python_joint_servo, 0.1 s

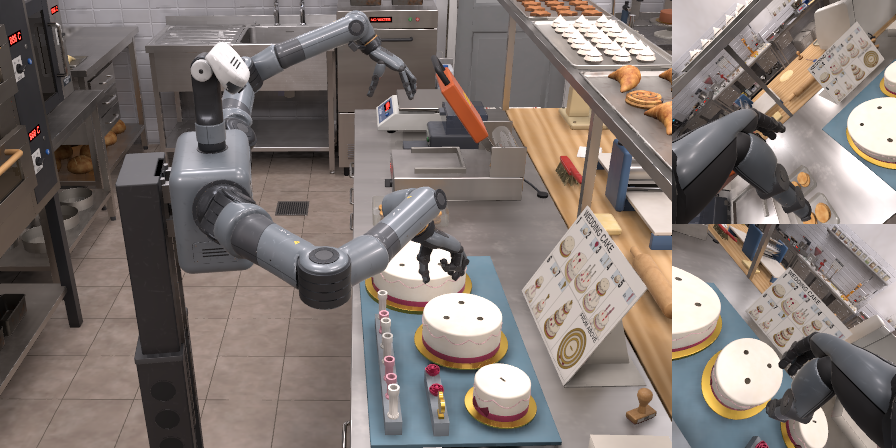R joints 58 73 -52 113 -116 65 -136, 543 -140 251, 0 0 -100, 98 21 0, 49, tips 17 14 124, 27 79 124, 6 80 125, -13 40 67. L joints 56 105 -35 87 113 -74 -10, 545 511 480, -1 0 -100, -96 27 0, 96, tips 17 13 122, 29 -106 123, 6 -107 125, -18 -107 121. Torso joints 814. Base. Camera 148 -1612 1138, 10 89 -45, 99 -12 -2
right.servo_j([1.014, 1.277, -0.913, 1.971, -2.026, 1.126, -2.368])
right.gripper.move(0.049)
right.move_thumb(0.017, 0.014, 0.124)
right.move_index(0.027, 0.079, 0.124)
right.move_middle(0.006, 0.080, 0.125)
right.move_ring(-0.013, 0.040, 0.067)
left.servo_j([0.976, 1.834, -0.610, 1.523, 1.971, -1.296, -0.179])
left.gripper.move(0.096)
left.move_thumb(0.017, 0.013, 0.122)
left.move_index(0.029, -0.106, 0.123)
left.move_middle(0.006, -0.107, 0.125)
left.move_ring(-0.018, -0.107, 0.121)
torso.move(0.814)
base.move(0.000, 0.000, 0.000)

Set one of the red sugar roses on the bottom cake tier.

right.servo_j([0.894, 1.373, -0.932, 1.994, -2.032, 0.968, -2.441])
right.gripper.move(0.048)
right.move_index(0.026, 0.079, 0.124)
right.move_middle(0.006, 0.079, 0.125)
left.servo_j([0.976, 1.834, -0.610, 1.524, 1.970, -1.296, -0.178])
